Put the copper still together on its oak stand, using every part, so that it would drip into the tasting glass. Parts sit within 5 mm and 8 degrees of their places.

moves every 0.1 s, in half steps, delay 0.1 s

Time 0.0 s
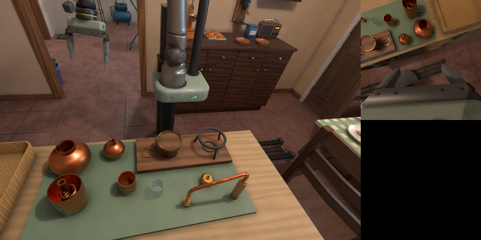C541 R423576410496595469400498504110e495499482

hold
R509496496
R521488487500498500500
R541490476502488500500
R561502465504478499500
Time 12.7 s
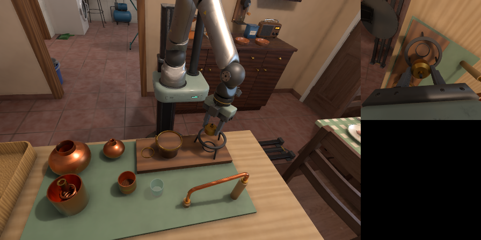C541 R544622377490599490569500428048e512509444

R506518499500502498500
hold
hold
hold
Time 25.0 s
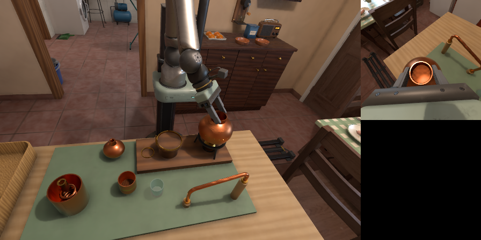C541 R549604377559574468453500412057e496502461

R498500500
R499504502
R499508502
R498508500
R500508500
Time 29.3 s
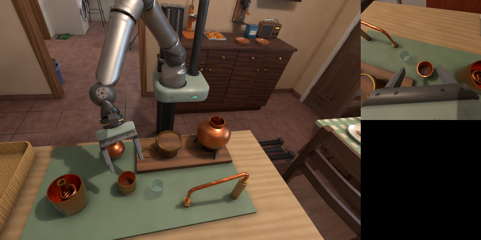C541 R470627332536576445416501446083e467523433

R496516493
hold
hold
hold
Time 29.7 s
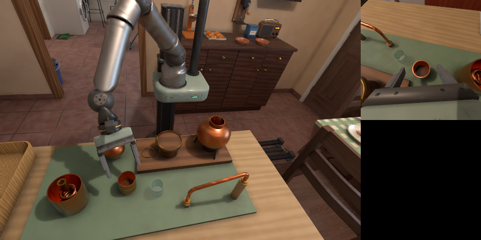C541 R469630331535576445416500446083e465527430

hold
R503514497
R504528493
R505542488
R509548487
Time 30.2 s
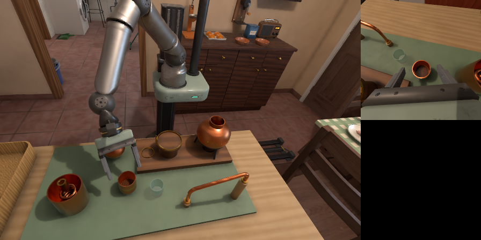C541 R469633330535576445415500447083e464529429

R510544489
R506534492
R502526493
R503520495
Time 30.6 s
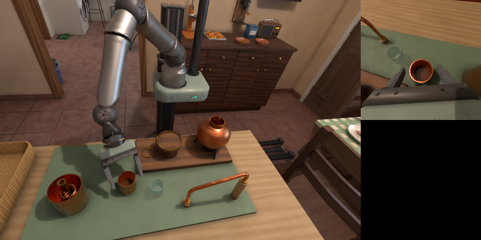C541 R471642328535576445416500446083e461535424

R503514497
R501510498
R500506498
hold
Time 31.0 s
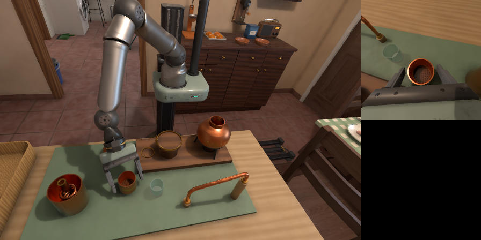C541 R471646327535576445416500446083e460537423

hold
R500500500498500500462
hold
hold
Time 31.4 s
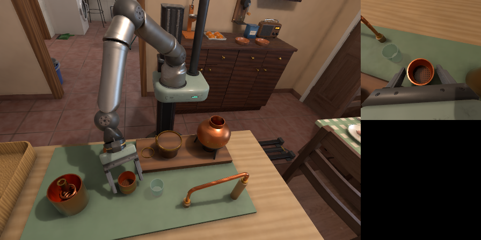C541 R472646327535575444416500446066e459538423

hold
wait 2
R500482500
R505462503
R519442512500498500500
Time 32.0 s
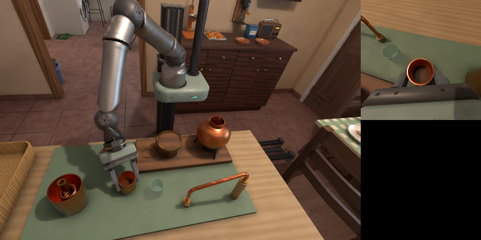C541 R471645327535575444416500446057e460537423

R536428522500494500500e531446536
R554422534500492500500
R564426542502490500500
R573434546502488500500
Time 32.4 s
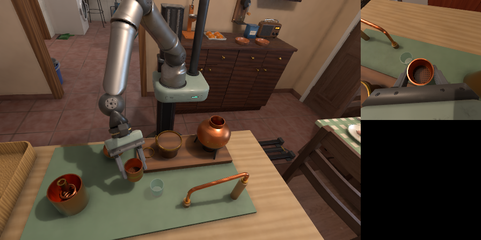C541 R481628333537575446418500443057e470522433

R575438548500488500500
R578442549500488500500
R582446550500488498500
R582448552500488498500
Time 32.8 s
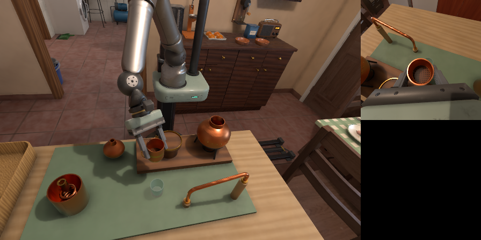C541 R496616342541576449423499437057e478513441

R581450553500488500500
R582452552500488500500
R583456554502490500500
R585458556502490500500
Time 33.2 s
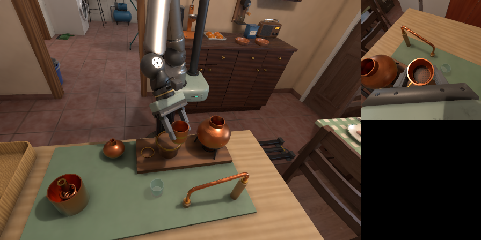C541 R514604354546575453429499430057e488505454

R587462555500488500500
R585466556500488500500
R585472554500490500500
R580488551500490500500
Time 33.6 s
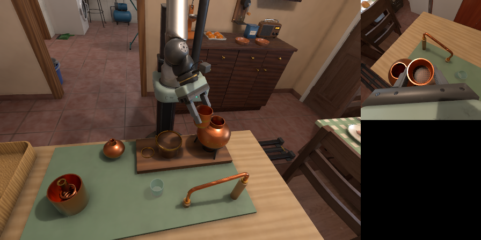C541 R534596367550576457435500424057e498501466

R568502543
R543516527500496498500
R520524514
R505516505
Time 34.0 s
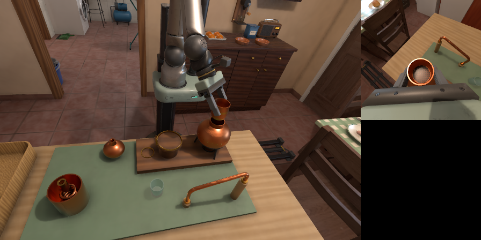C541 R548596376552575459439499421057e502499472

hold
R500500500
R500500498
hold
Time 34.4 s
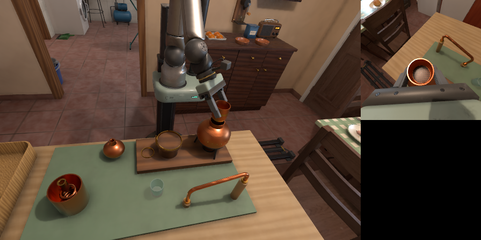C541 R549598377552575460439500421057e502500471

hold
hold
R500504500
R500508498
R500510498
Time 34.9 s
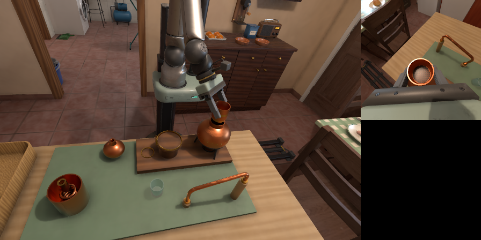C541 R549599376552575460439500421057e502500470

R500510500
R500510500
R500510500
R500510500
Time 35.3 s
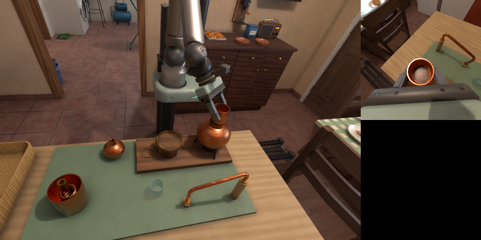C541 R549601376552575460439500421057e501500468

R500510500
R500512500
R500510502
hold
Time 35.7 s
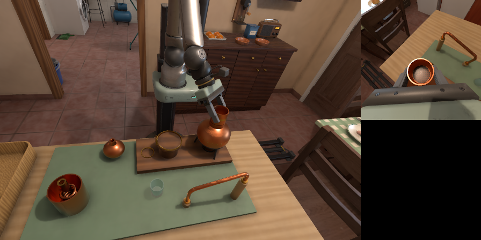C541 R549604376552575460439500421057e500501466

R500502500
hold
hold
R500500500
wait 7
R500500500500500500519
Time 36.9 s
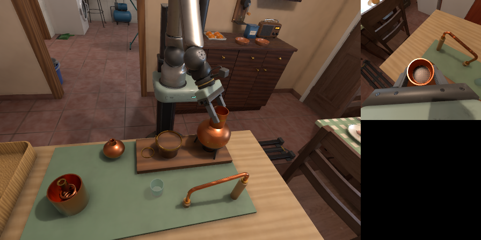C541 R549604376552575460439500421057e500501466

hold
hold
hold
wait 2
R497484503
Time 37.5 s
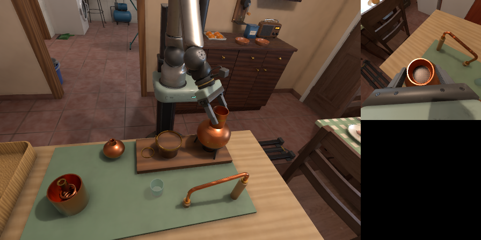C541 R549604376552575460439500421076e500501466

R491464506
R481440509
R472428505502502500500
R462438495
